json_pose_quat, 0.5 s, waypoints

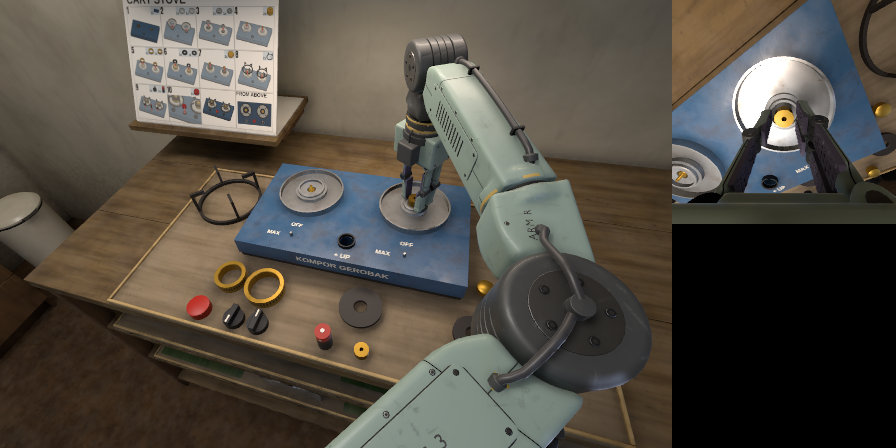R 830 126 113, 0 0 -100, -21 -98 0, 30. Base. Camera 390 -68 554, 49 46 -74, 62 -78 -8
{"arm": {"position": [0.830, 0.126, 0.113], "rotation": [0.001, 0.995, -0.103, -0.001], "gripper": 0.030}, "base": [0.000, 0.000, 0.000]}

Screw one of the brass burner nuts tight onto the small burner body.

{"arm": {"rotation": [0.001, 0.999, -0.051, -0.001], "gripper": 0.013}}
